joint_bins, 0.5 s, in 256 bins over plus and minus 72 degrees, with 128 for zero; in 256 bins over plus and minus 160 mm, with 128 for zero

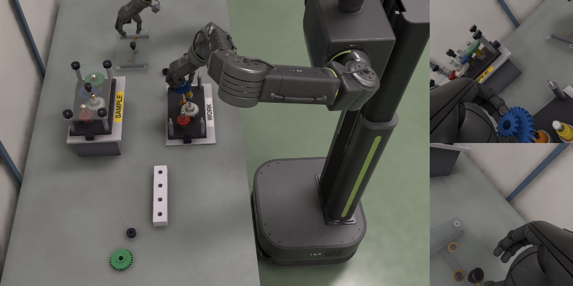R joints 95 46 -110 72 86 -41 21, 670 -294 89, -1 0 -100, 98 18 0, 32, tips 12 17 105, 20 62 105, 6 62 105, -8 34 56, -18 33 50. L joints 112 18 -115 112 64 -70 102, 500 -1 135, 0 1 -100, -100 -1 0, 26, tips 13 -19 104, 20 -59 105, 6 -56 106, -8 -35 47, -18 -35 42. Torso joints 711. Base. Camera 457 999 1173, -3 -60 -80, -100 5 0

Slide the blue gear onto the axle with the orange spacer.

128 128 128 128 128 128 128 102 128 128 128 128 128 128 128 128 128 128 128 128 128 128 128 128 127 128 127 128 128 128 35 127 131 129 128 128 128 127 127 129 127 127 128 128 128 128 128 128 128 128
